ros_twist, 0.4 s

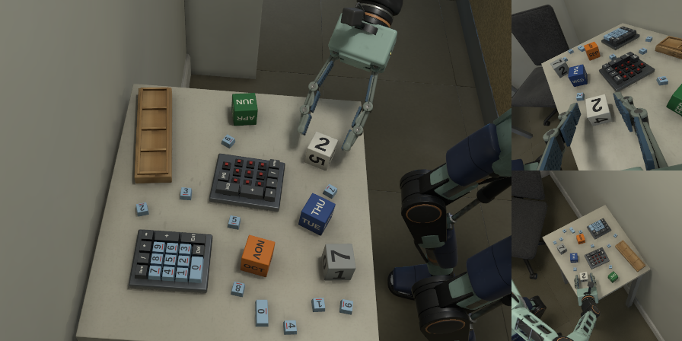R 415 9 55, 32 76 -57, 92 -39 -1, 64. Camera 564 632 800, -4 -58 -81, -100 -3 6

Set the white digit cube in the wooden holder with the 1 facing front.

twist: {linear: {x: -0.002, y: 0.002, z: -0.057}, angular: {x: 0.00, y: 0.00, z: 0.00}}
gripper: {position: 0.064}
